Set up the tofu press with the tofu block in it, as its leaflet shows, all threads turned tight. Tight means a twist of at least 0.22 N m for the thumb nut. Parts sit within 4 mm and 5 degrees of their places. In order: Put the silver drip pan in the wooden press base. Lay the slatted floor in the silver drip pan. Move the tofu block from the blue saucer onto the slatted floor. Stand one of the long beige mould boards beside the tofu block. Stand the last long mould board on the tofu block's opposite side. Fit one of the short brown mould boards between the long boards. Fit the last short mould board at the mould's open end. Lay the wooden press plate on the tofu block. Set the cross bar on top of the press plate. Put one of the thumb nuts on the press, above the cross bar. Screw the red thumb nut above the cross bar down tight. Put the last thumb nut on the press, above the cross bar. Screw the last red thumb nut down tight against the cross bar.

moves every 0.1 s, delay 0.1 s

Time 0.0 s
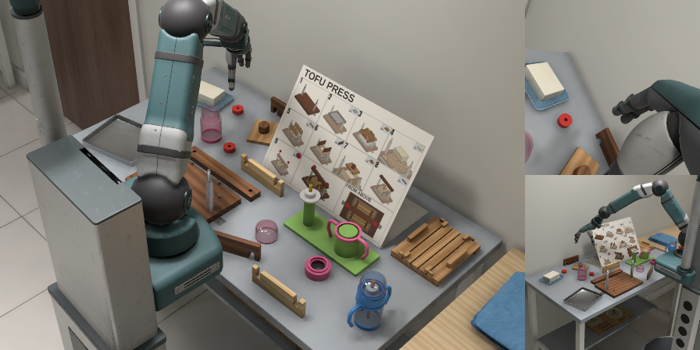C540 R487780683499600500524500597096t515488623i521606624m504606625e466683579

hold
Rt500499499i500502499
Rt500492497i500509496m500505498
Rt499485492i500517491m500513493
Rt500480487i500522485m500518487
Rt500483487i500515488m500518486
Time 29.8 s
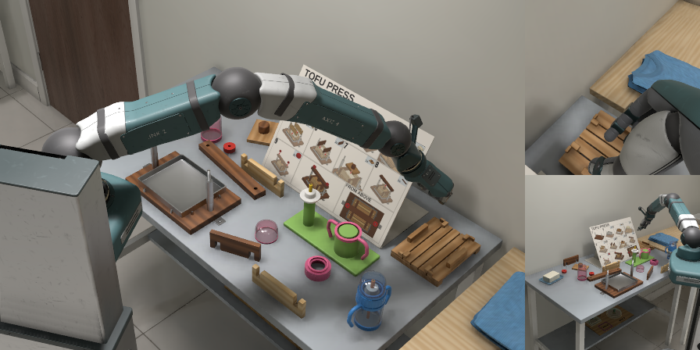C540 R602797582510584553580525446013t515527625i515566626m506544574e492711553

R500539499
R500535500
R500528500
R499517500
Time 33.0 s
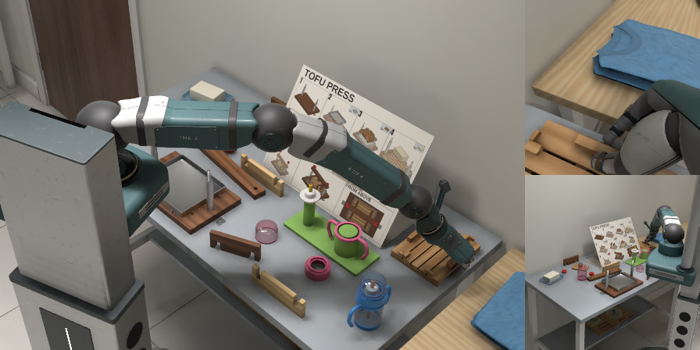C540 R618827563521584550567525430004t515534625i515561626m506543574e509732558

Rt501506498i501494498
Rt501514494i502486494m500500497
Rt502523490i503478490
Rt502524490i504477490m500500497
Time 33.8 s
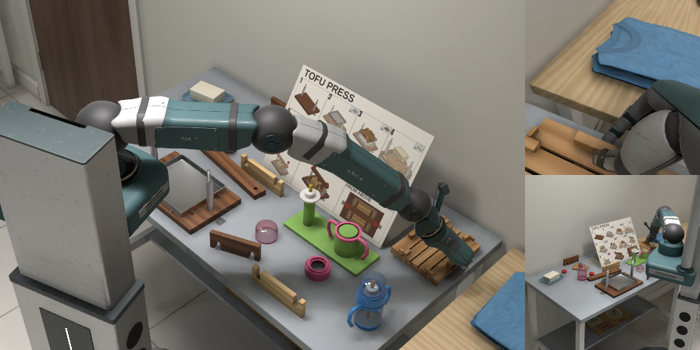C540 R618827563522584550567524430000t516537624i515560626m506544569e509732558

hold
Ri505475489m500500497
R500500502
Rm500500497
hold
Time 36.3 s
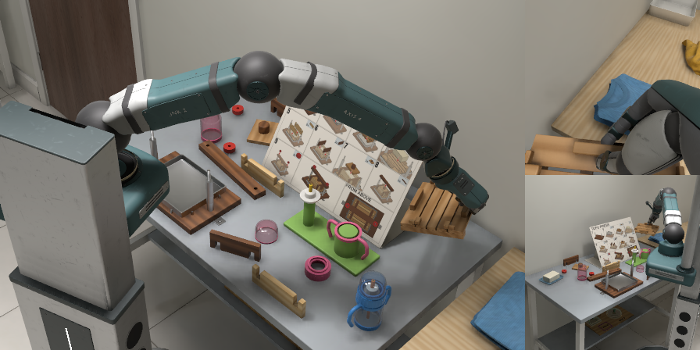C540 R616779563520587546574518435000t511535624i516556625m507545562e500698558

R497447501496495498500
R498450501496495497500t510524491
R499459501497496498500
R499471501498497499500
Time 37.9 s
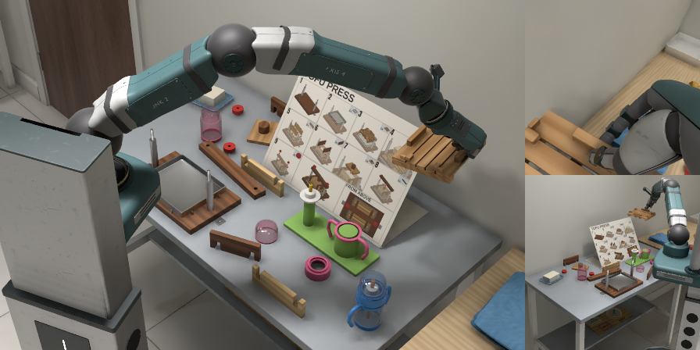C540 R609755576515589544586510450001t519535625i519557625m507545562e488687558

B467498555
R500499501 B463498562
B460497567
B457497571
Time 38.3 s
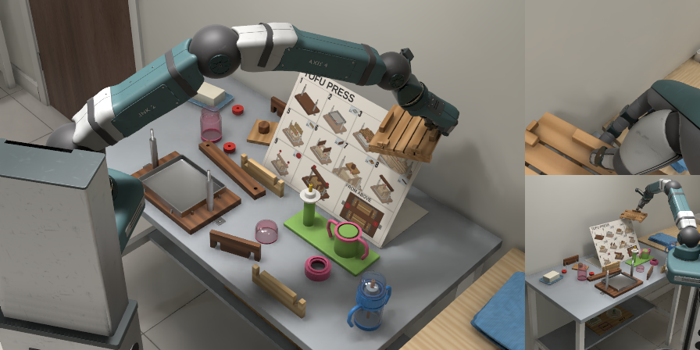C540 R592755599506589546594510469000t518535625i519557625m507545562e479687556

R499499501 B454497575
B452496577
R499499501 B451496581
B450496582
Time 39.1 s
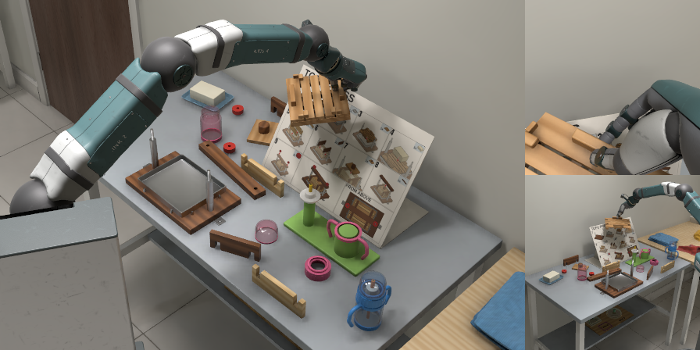C540 R539755634483589543598510517000t518535625i519557625m507545562e459687544

R500500501500500500500 B451496579
B452496578
R499499500 B455496572
B457496568
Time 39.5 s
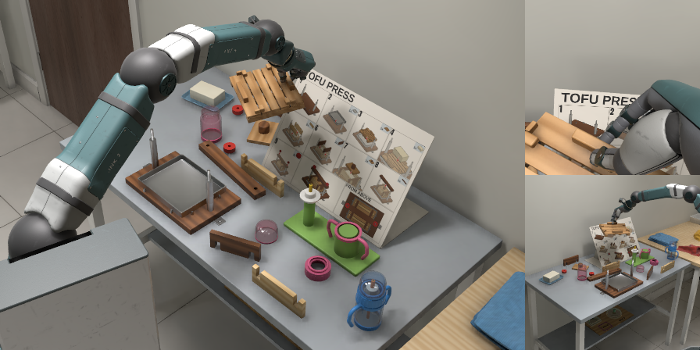C540 R512755640475589539592510537000t518535625i519557625m507545562e452687534

B460497564
B464497557
B467497553
R499500501 B470498546
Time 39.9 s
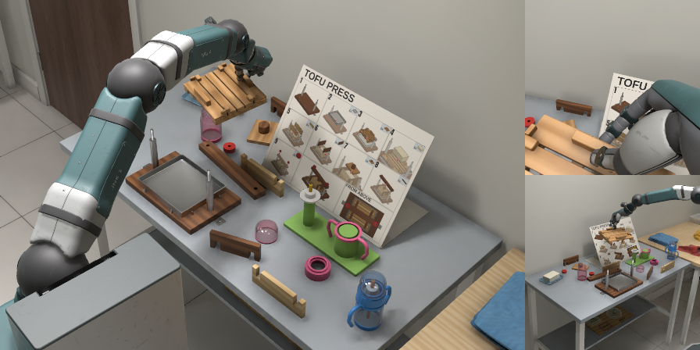C540 R487755641468589534584510554000t518535625i519557625m507545562e448687526

B475498538
B480498532
R499500501 B484499526
B488499518
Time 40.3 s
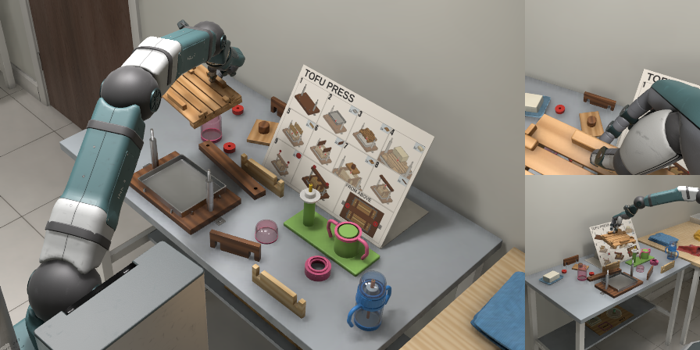C540 R474755639465589530578510562000t518535625i519557625m507545562e447687520

R501499499 B493499511
hold
hold
hold
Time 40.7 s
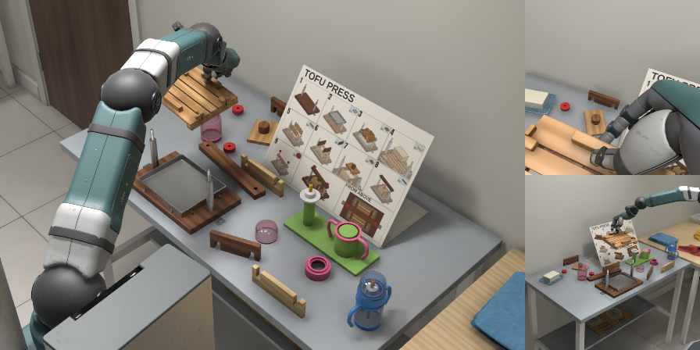C540 R473755638464589530577510563000t518535625i519557625m507545562e448687519

R499499500
hold
hold
hold
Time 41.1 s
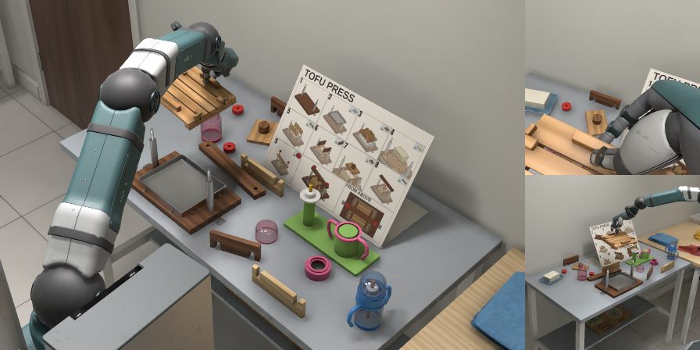C540 R473755639464589529577510563000t518535625i519557625m507545562e447687519

hold
hold
R498512499499500500500 B500500500
R495527498498499501500
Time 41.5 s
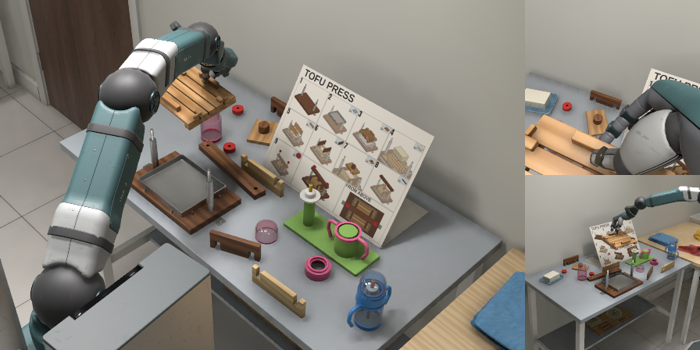C540 R472757638464589529577510563000t518535625i519557625m507545562e447688520

R492540498497499501500
R491546498497498501500
R490549497497498501500
R490549497497498501500
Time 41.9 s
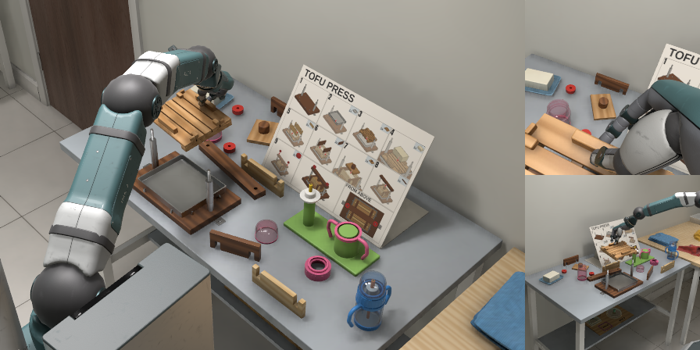C540 R469776637463590524575514565000t518535625i519557625m507545562e447694524

R490549497497498501500t507526489
R490549497497498501500
R491548498497498501500
R491546498497499501500
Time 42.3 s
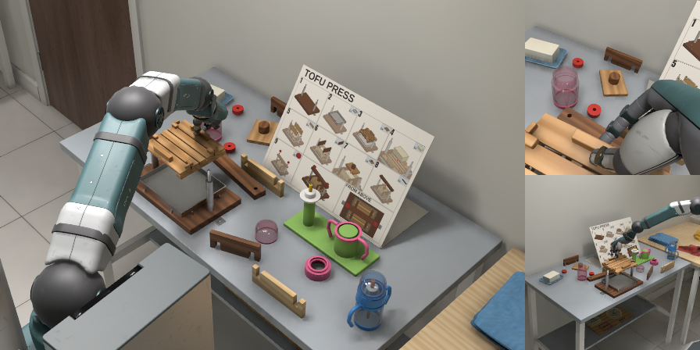C540 R465798636462590519573517566000t519535625i519557625m507545562e447704529

R493536498497499501500
R495525498
R497512498
hold
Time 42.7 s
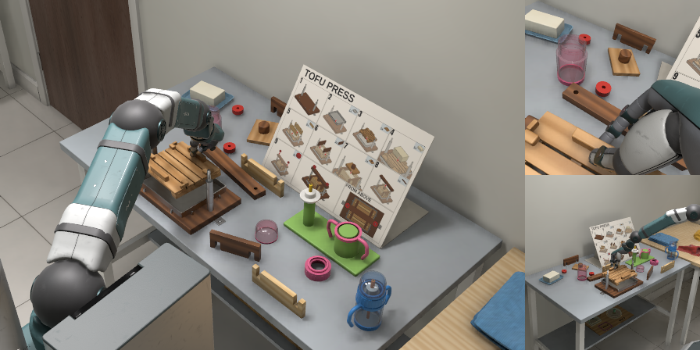C540 R463810635461591516573519566000t519535625i519557625m507545562e447712531

R499499500
hold
R500500500499499500500
R500503501498494497500
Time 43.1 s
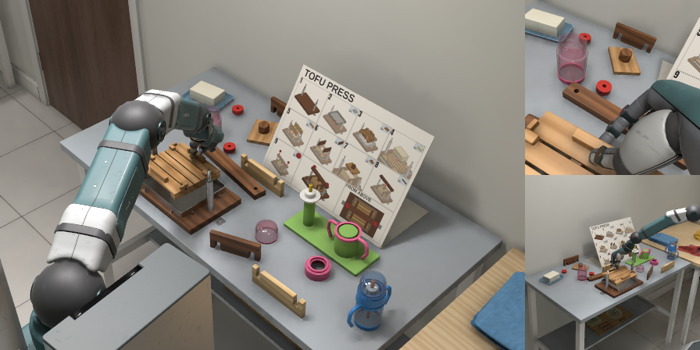C540 R463810635461591516572519566000t519535625i519557625m507545562e447712532

R500507501497490495500
R500511501498493496500
R500513500
R499512500
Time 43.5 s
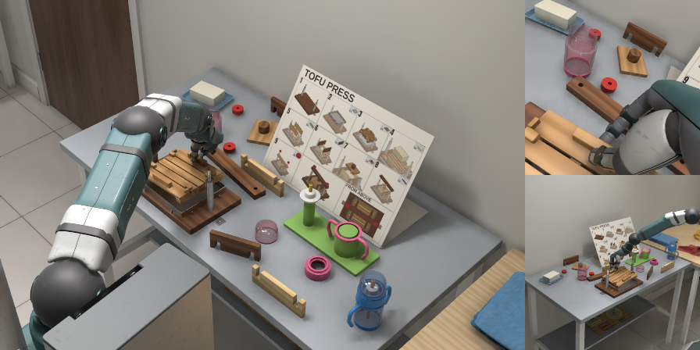C540 R463815635465593510567517572000t520535625i519557625m507545562e447717533

R499510500
R499509500
R500508500
R500508500
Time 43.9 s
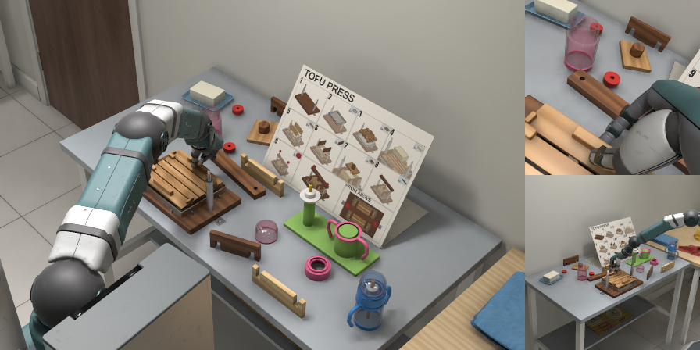C540 R463819635465593510567517572000t519536625i519557625m507545562e447720533

R499508499
R499507499t504525489
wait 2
R499504499
R499501498
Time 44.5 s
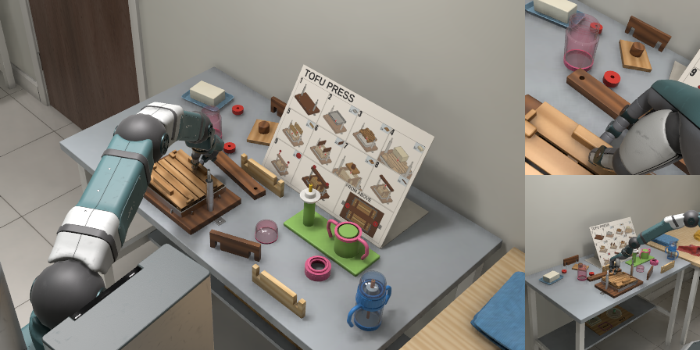C540 R463819635465593511567516572000t520535625i519556625m507545562e447720533

R500500498
R501501497
R501502498
R501503499
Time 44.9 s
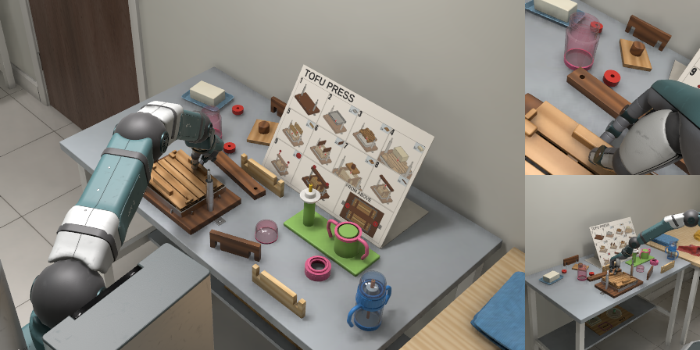C540 R463819635465593510567517572000t520536625i519557625m507545562e447719533

R500504499
R500506500t503525490i501481492
R500507500
R499507500
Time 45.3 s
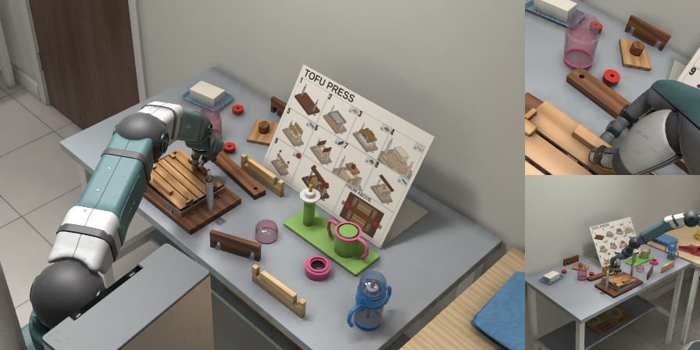C540 R464819635465593511567517572000t521535625i522556625m507545562e448720533

Rt500526489i497479490
hold
Ri498480491
Ri503484493
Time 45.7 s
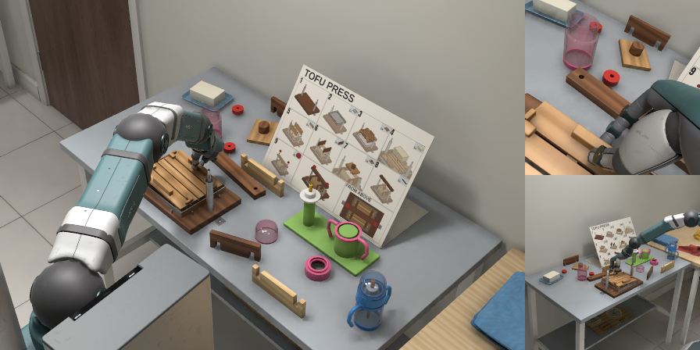C540 R463819635465593511567516572000t519535625i516556625m507545562e447720533

hold
R500504498
R500500498
R501497499
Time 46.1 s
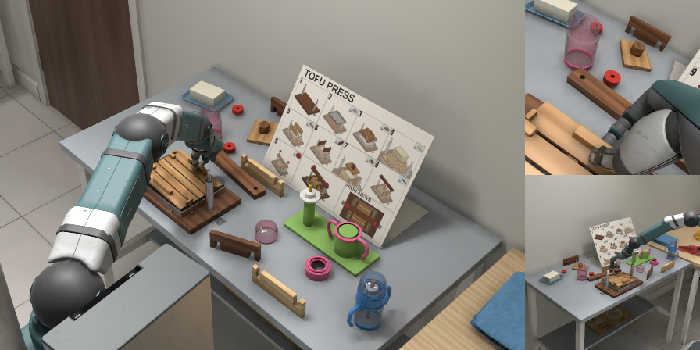C540 R463819635465593511567517572000t519536625i516557625m507545562e447719533

R501495499
R501494499t502525489i503481492
R501496499
hold
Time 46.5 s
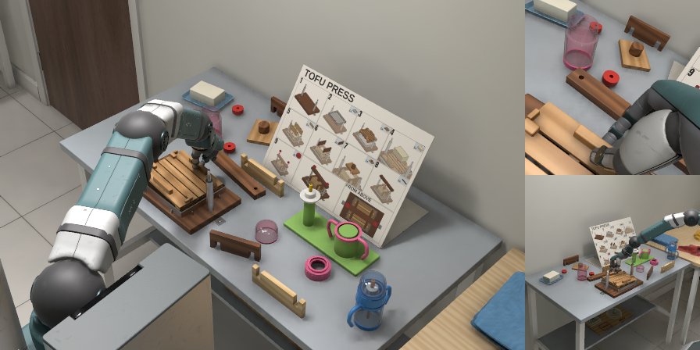C540 R464818635465593510567517572000t519536624i516557625m507545562e448718533

hold
hold
hold
R500499500
R500498499
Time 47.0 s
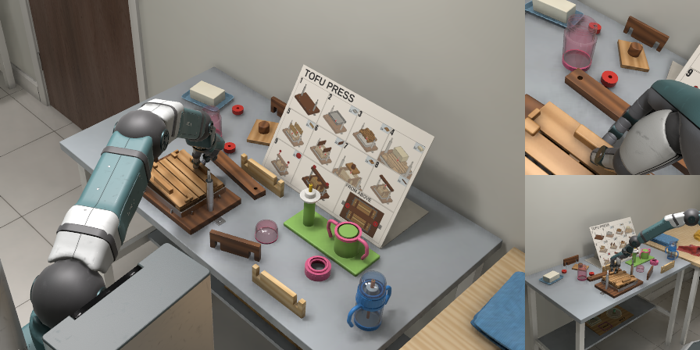C540 R464818635465593510567517572000t519536624i516557625m507545562e448718533

hold
R500499500
hold
Rt501525489
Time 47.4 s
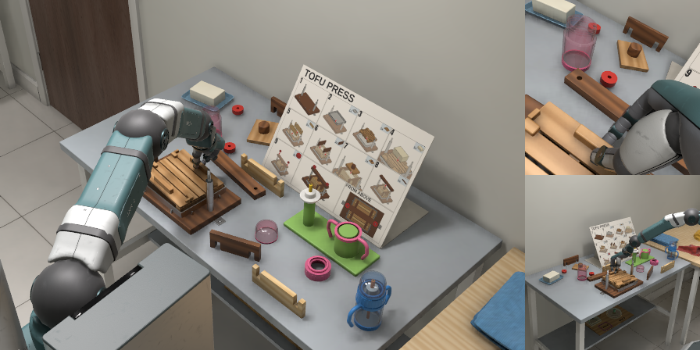C540 R464817634465593510567517572000t519536624i516557625m507545562e448718533

hold
R499497500499499500500
R498496501498498500500
R498495502498498500500
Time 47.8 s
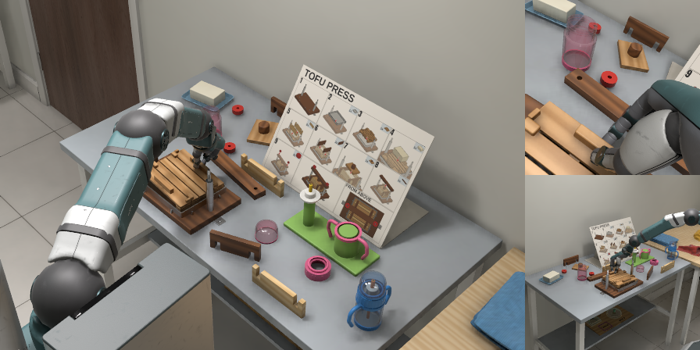C540 R464817635465593509566518573000t518536624i516557625m507545562e448718533

R498496501498498500500
R498497501498497499500
R497499501
R498500501499499500500t501525489i504480492
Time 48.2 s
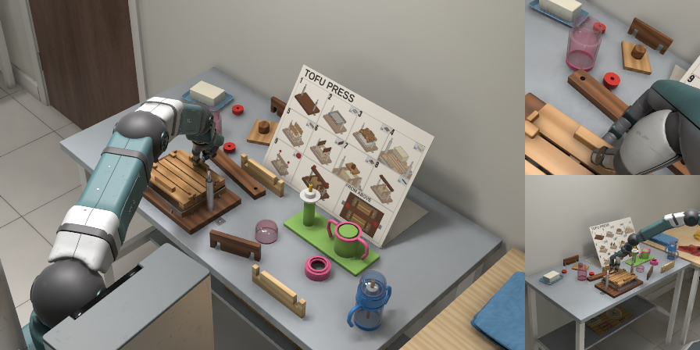C540 R463816635466594505564519575000t518536624i516558625m507545562e447719533

hold
R499499500
Ri495479491
Rt501522491i493481491
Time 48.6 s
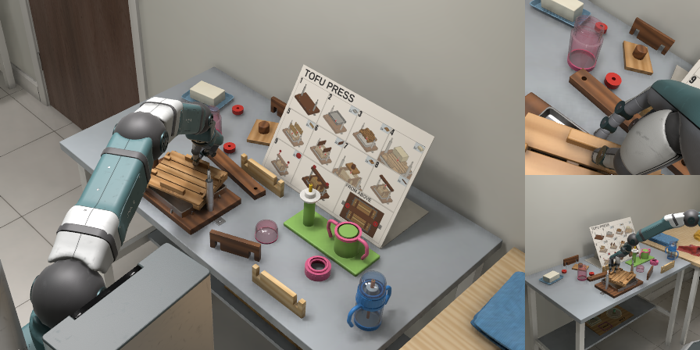C540 R463816635466594505564519574000t517537624i526557626m507545562e447719533

Rt502519493i493483493
Rt504516494i495485494
Rt506515495i498487495
Rt507515495i499489496
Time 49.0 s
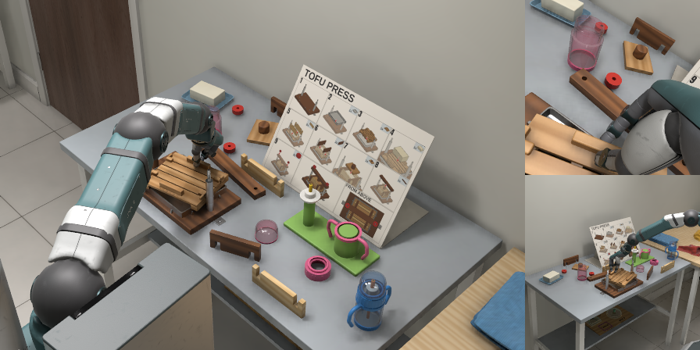C540 R463816635466594505564519575000t513537624i517558625m507545562e447719533

Rt508514495i501490496
Rt507514495i500490497
Ri501490497
Rt504513496i501490497
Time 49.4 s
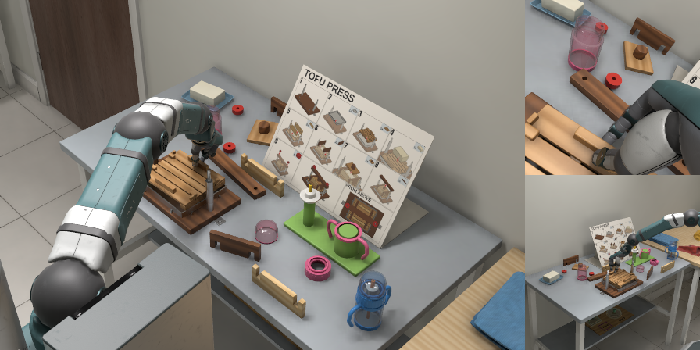C540 R463816635466594505564519575001t518537624i515560626m507545562e447719533

Rt502512496
R500500500499502502500t497507498i502490497
R499501500498504503500
R499503500499503502500
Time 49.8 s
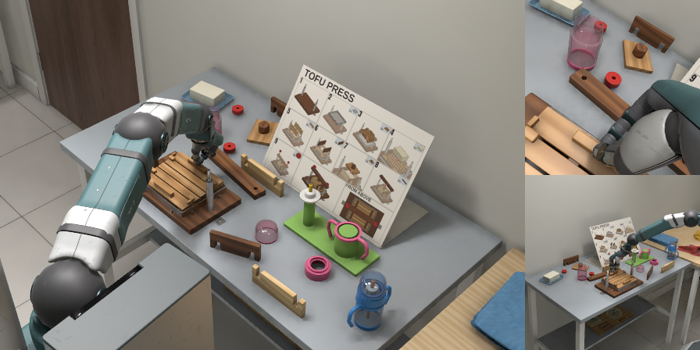C540 R463816635464593504566522572000t517542623i517553624m507545562e447720533

R500505500t499508497
R500507500t500506498i501493498
R500508499t498500501i499500501m500499512
R499511499i499500501
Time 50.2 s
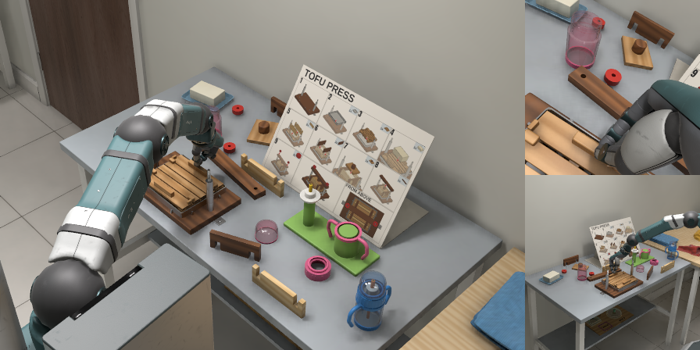C540 R463817636464593505566521572000t516539624i517551624m507543568e447722534

R499513499t499503500i500500501
R498513498t500503499
Rt500506498i500501500m500500499
Ri500501500m500500497
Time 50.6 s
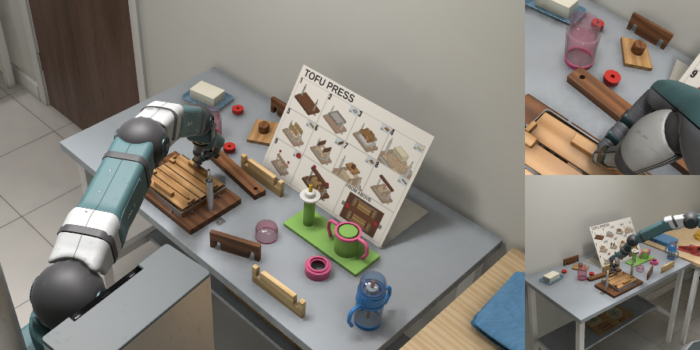C540 R464817636464593506566521572000t516538625i517548624m507544574e447722534

hold
R500501501500500500500i499502501m500500497
Rt499505498m500500497
Ri500501500
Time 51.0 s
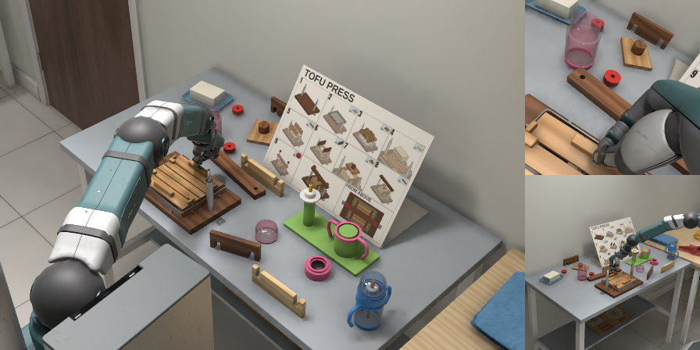C540 R463818636464593506566521572000t516540624i517552625m507544570e447722534

hold
hold
R500493500t500505499i501497499
R500486500i500496499m500500499
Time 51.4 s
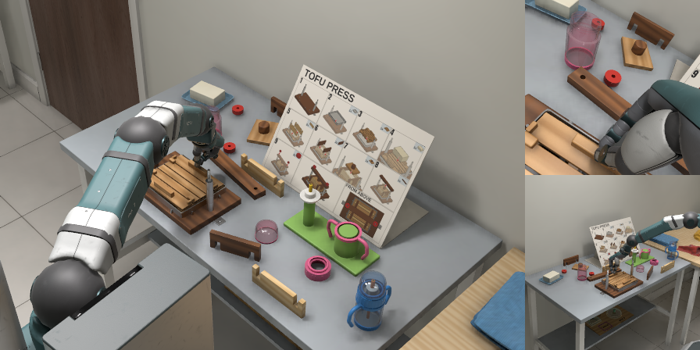C540 R463817636464593506566521572000t516540624i517552625m507544569e447721534

R500484500m500500498
R500488500t500505498i500495498
R500494500t500507498i501493498m500500498
R500497500t500508498i501493498m500500497
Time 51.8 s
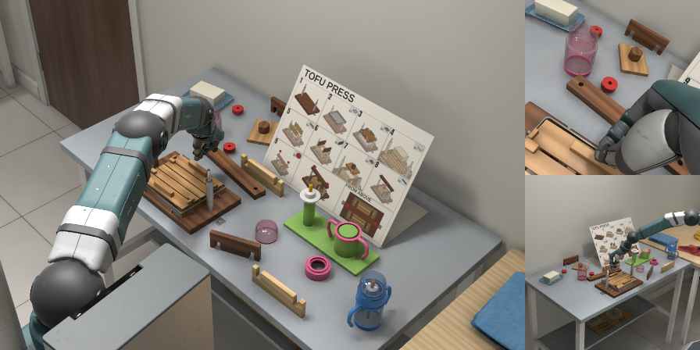C540 R464812636464593506566521572000t516541624i517552625m507544567e447718533

Rt500509497i501492497
Rt501510496i502491496m500501498
Rt500503499i500498499m500501498
Rt500502499m500500501
Rm500499502
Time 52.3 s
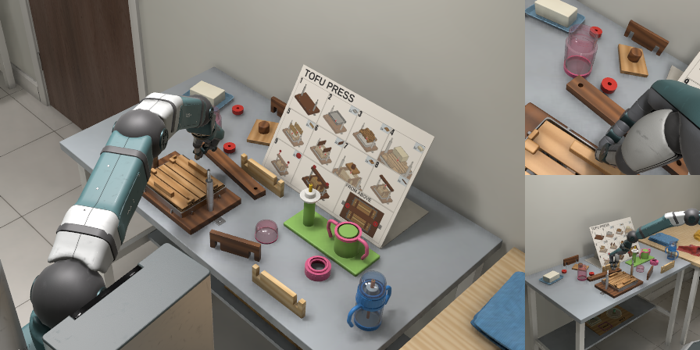C540 R464811636464593506566521572000t515541624i516553625m507545563e447718533

R501501500m500499503
Rm500500503
R500500500
hold
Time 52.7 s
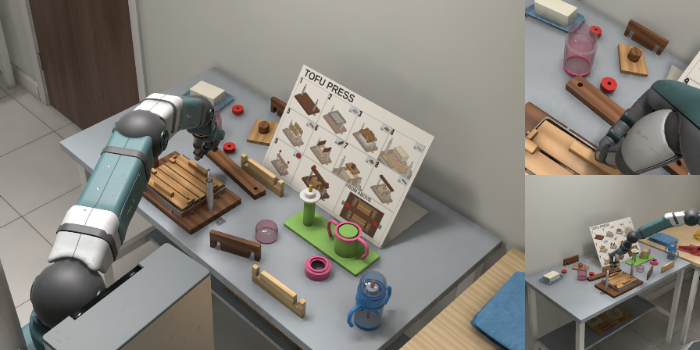C540 R464812636464593506566521572000t515541624i516553625m507544567e447718533

hold
Rt501500500i500502501m500500502
Rt499484503i498523503m499502512
Rt499458501i497551497m498522538
Rt498439492i502566486m497562544
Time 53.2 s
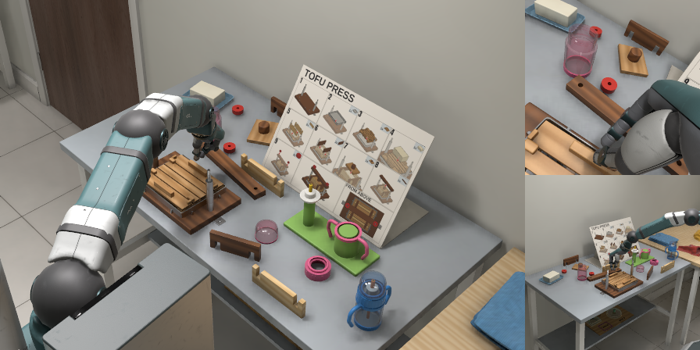C540 R464812636464593506566521572040t514515627i514587627m505553595e447718533

Rt499446486i503556479m498577528
Rt500460481i505531483m500559505
Rt500480487i504510492
Rt502491492i503503497m501514494
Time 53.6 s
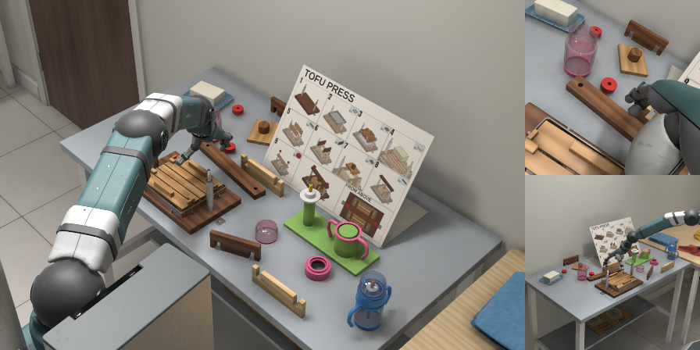C540 R464812636464593506566521572096t514467610i519629608m504621612e447718533

Ri502501499m500509496
R499499500t501501501i501493505m500499503
R491491501500496498500t500511509i501486511m500490509
R481481502500491496500t500512509i500486510m500489509
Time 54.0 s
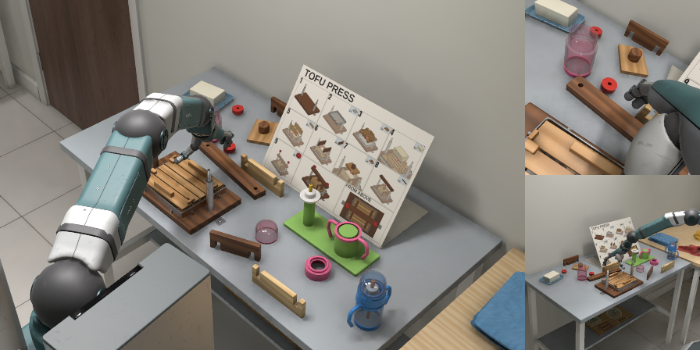C540 R461809636466594505564520575096t515470612i521621615m504622615e447717533

R473473502501487494500t500511508i500487509m500488509
R469469502501485493500t500507504i500487508m500488508
R467468502501484493500i500488506m500488506
R466468502501484493500t500503502i500486504m500487504
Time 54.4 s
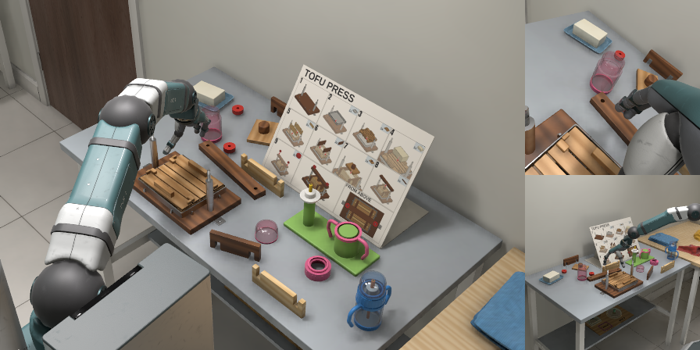C540 R450798637473596500549513586096t515479618i521607623m504610624e441706531

R466473503501484493500t500504503i500489502m500488502
R466480503502484493500t500507504i500493501m500488501
R466490502502484493500t500509504i500495500m500495500
R466497502502484493500t500514504i500495500m500496500
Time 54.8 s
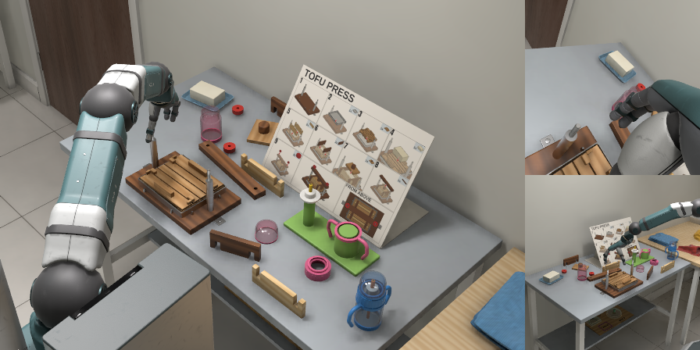C540 R436789638484599498528507596095t515486622i521596626m504596626e434700529

R466500503502484493500t500513502i500497500m500497500
R466502502502485493500
R468507501502485493500
R472514501502487494500t500499500
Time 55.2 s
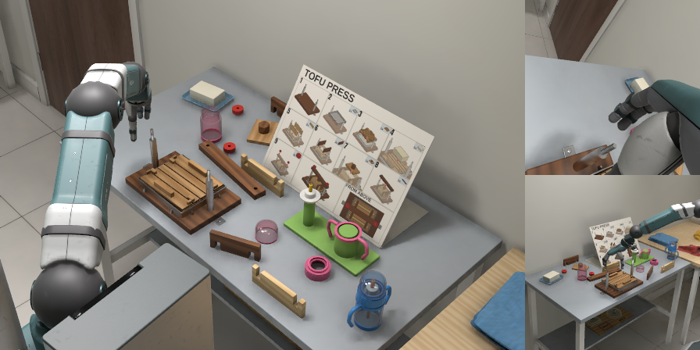C540 R423790638496600499505502600079t515499624i521593625m504593626e428701530

R481524501502492496500t500504501i500496501m500498500
R492532501t500503500i500499500m500499500
R497536500500499500500t500504500i500499500
R499536500t500506501i500497500m500499500
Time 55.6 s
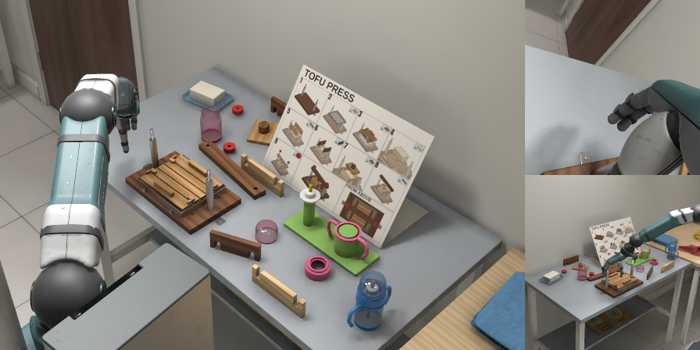C540 R418803639499600500497500600075t515502625i521591626m504592626e425708532

R499531500t500499500i500501500m500501500
R500525500
R500515500t500497499m500501500
hold
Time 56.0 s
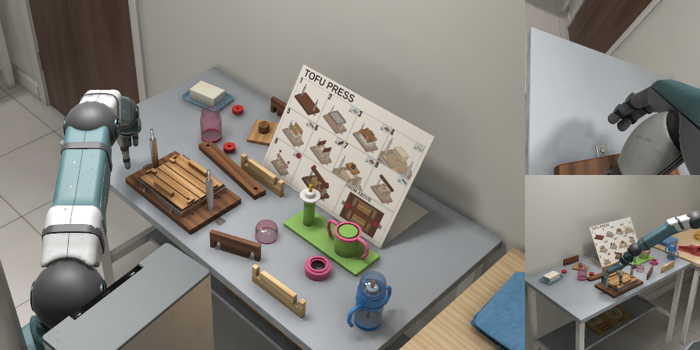C540 R418814639499600500497500600076t515501625i521591626m504593626e425715535

hold
hold
hold
B503500498
B510500494
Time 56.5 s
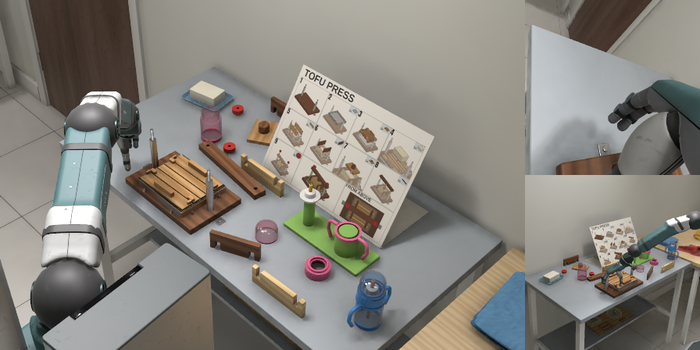C540 R418814639499600500497500600076t515501624i521592626m504593626e425715535

B518500489
B525500484
B532499480
R501500500 B539499476
